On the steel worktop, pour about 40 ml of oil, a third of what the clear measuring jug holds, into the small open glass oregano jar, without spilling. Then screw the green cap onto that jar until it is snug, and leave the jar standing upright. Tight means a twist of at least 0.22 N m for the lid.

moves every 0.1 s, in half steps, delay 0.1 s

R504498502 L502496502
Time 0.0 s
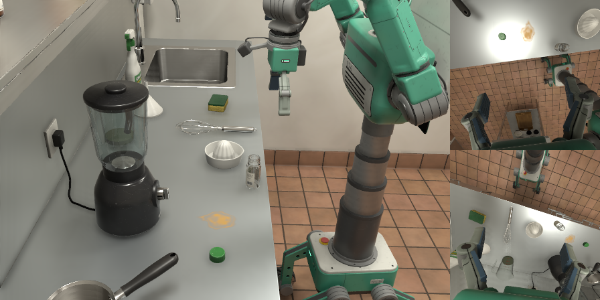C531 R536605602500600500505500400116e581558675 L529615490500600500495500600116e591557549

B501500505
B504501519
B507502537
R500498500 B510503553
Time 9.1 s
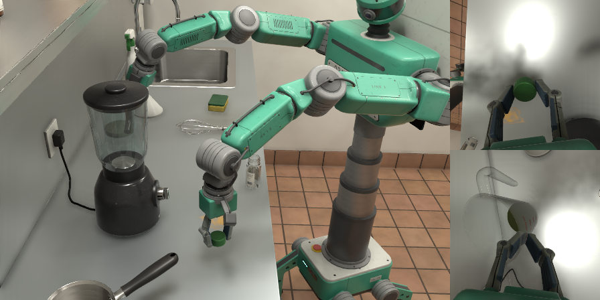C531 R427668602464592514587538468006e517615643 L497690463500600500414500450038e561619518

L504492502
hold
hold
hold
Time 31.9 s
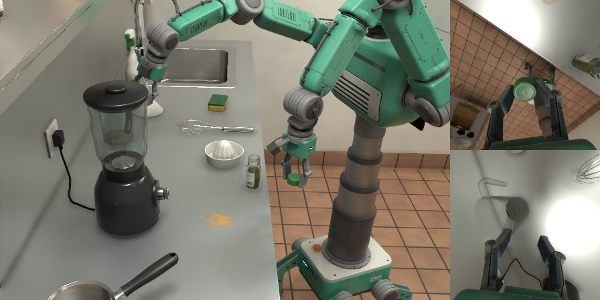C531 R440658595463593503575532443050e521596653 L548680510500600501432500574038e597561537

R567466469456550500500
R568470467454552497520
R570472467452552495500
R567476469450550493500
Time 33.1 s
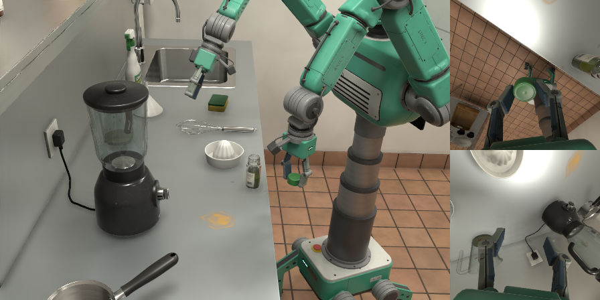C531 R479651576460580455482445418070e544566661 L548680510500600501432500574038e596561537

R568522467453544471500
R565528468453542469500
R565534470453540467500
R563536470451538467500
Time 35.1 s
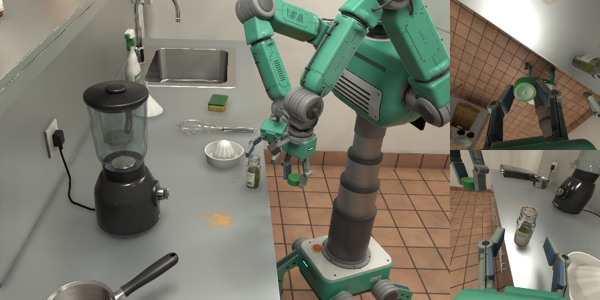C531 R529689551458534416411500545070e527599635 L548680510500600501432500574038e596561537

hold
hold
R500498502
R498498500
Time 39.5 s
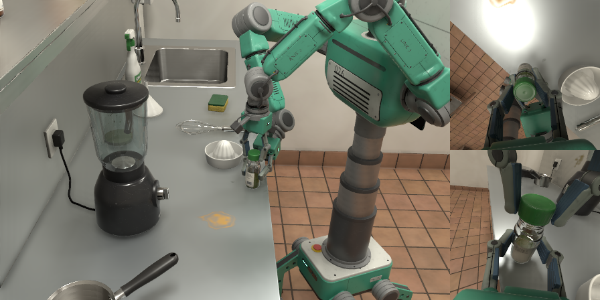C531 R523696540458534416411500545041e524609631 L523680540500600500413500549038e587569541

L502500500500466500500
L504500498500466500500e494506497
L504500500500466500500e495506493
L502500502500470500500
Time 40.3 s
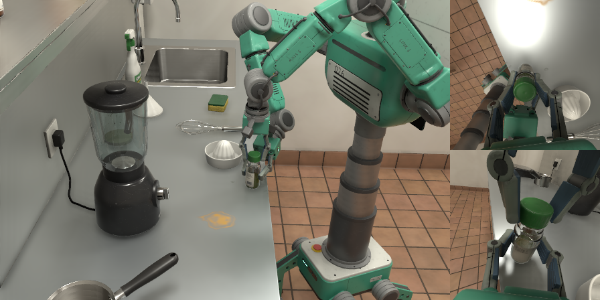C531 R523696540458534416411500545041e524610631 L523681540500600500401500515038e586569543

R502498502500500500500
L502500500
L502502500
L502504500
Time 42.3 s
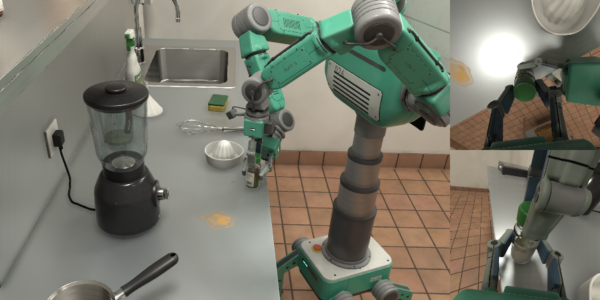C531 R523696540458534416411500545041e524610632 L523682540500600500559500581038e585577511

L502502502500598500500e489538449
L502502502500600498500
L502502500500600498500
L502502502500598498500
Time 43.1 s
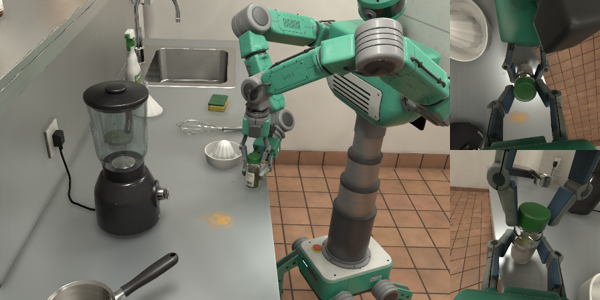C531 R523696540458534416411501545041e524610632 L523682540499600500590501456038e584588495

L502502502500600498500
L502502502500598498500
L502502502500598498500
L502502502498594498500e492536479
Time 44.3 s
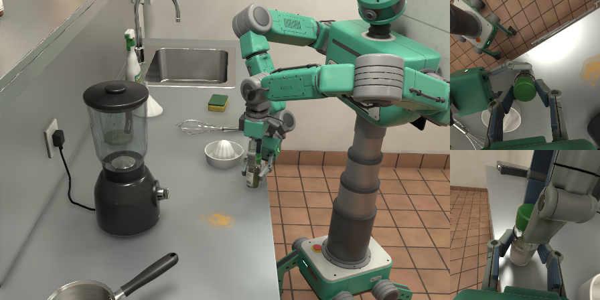C531 R523696539457534417411500546041e524610631 L523683540500600501464501407038e583599486

hold
L500500500498516502500
L500500500498530502500e497516494
L500500498498536502500
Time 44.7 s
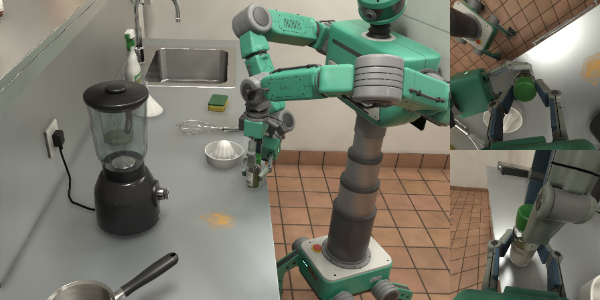C531 R523696539456534417411500546040e525610631 L523683540500600501459501409038e582600486

L500500498498536502500
L498500496498526502500
R505498509500496500490
hold
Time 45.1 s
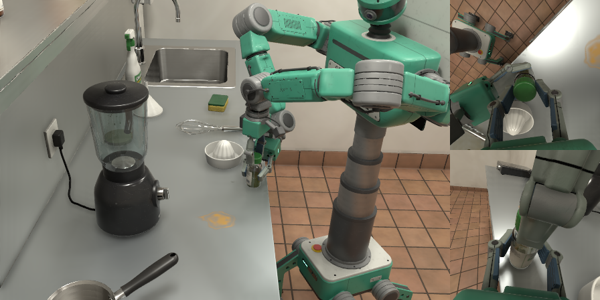C531 R522696539456534417411500546039e525610631 L523683540501600502443502418038e582602485

R505498509
hold
hold
hold
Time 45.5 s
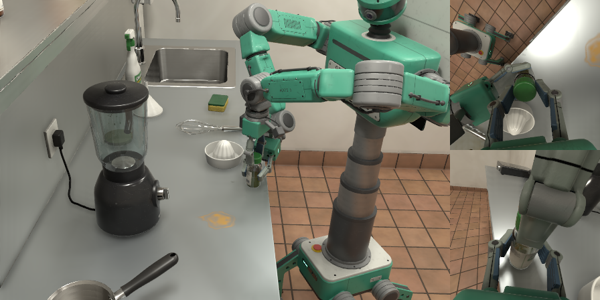C531 R522696539456534417411500546038e525610631 L523683540501600502443502418038e582602485

L498502496496502502523
hold
hold
hold
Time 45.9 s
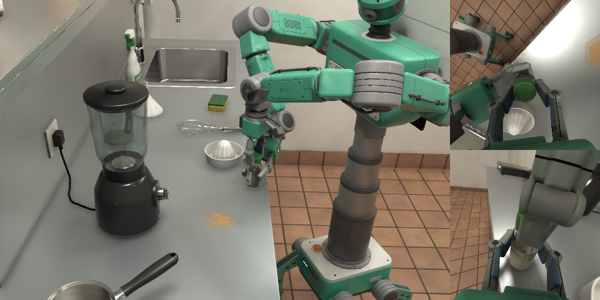C531 R522696539457534417411500546038e525610631 L523683540501600502443502418038e582602485

hold
hold
hold
hold
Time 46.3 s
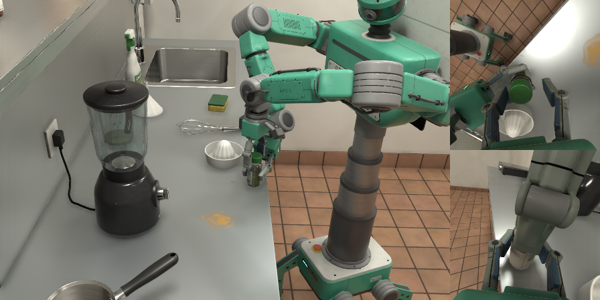C531 R523696539458534416411500545038e524610631 L523683539500600500442501418061e582602485

R502498504500500500531
hold
hold
hold
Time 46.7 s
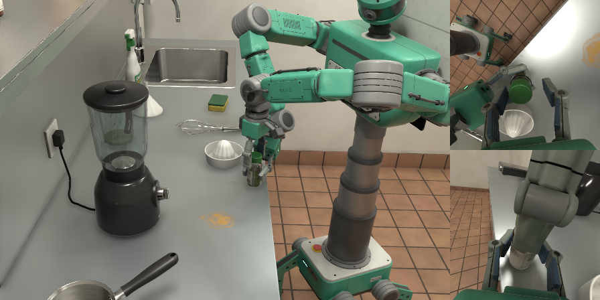C531 R523696540458534416411500545039e524610631 L523683539500600500442500418061e582602485

hold
hold
L502492502
L502482502
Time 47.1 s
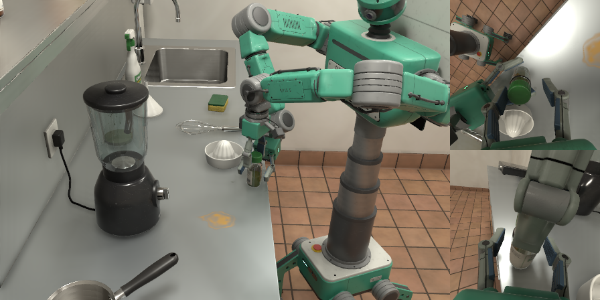C531 R523696540458534416411500545070e524610631 L523683539500600500442500418061e582602485

L502468502
L504454502
R504494504 L508446499500494500500
R505492511 L515442493500486500500
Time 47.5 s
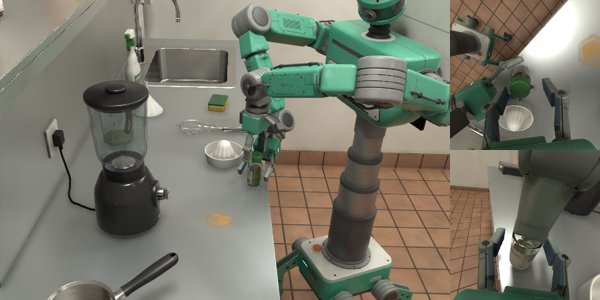C531 R523696540458534416411500545070e524610631 L523676539500600500442500418061e585597485

R510486521 L521446486500480500500e525480486
R517478534 L528454483500472500500e530482481
R522468542 L534462477498466500500e532482479
R525458549 L537464476498464500500
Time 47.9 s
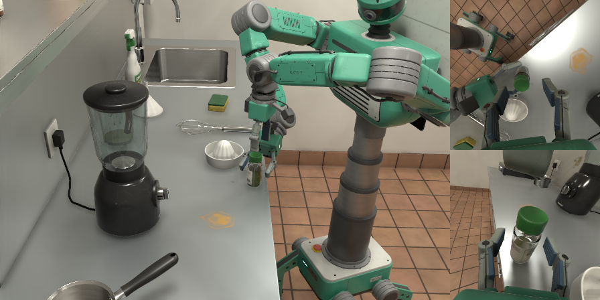C531 R525693544458534416411500545070e524605635 L528666536500600501457500410061e592592481

R527448553 L539464476500464498500
R527440551 L539466476500462498500
R523436547e514440540 L536468478500464500500
R520436540e518440540 L532470481500470500500
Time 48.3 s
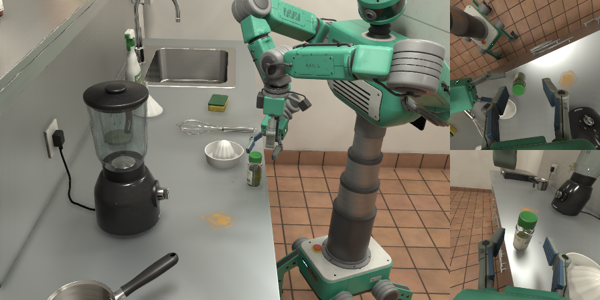C531 R531682555458534416411500545070e525594643 L535660530500600500483500402061e601588477

R517446532e517452534 L526476484500476500500
R510462521 L517482490498484498500
R505478513 L509490495498490498500
R501490506 L502494500
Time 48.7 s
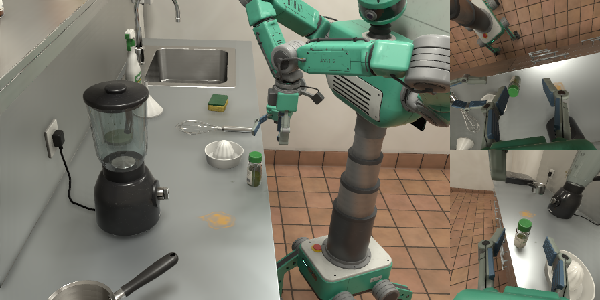C531 R534673560458534416411500545070e528587649 L540656526500600500499500400061e606586475

hold
hold
hold
hold
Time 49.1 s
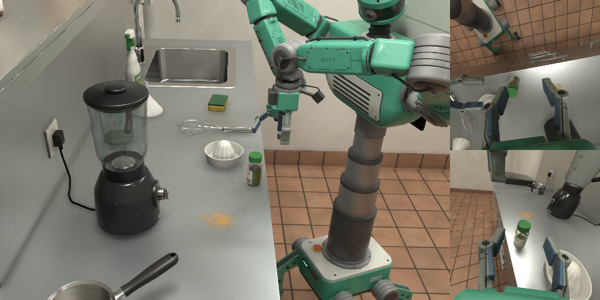C531 R533673560458534416411500545070e528586649 L540656526501600500499500400061e606586475

hold
hold
hold
hold
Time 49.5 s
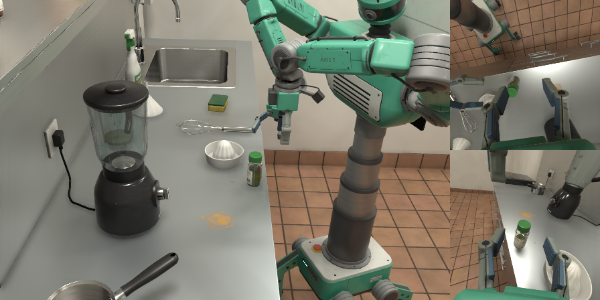C531 R533673560458534416411500545070e528587649 L540656526501600500499500400061e606586475

hold
hold
hold
hold
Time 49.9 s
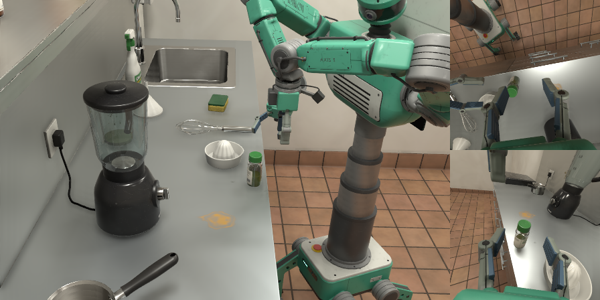C531 R533673560458534416411500545070e528587649 L540656526501600500499500400061e606586475

hold
hold
hold
hold
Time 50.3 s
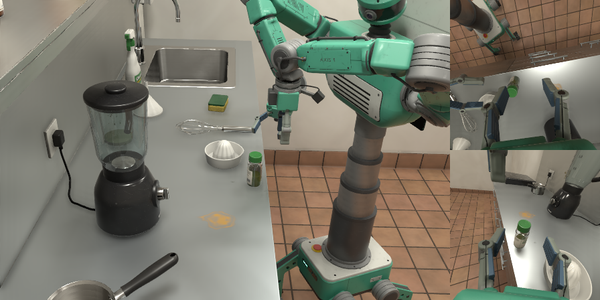C531 R533673560458534416411500545070e528587649 L540656526501600500499500400061e606586475

done
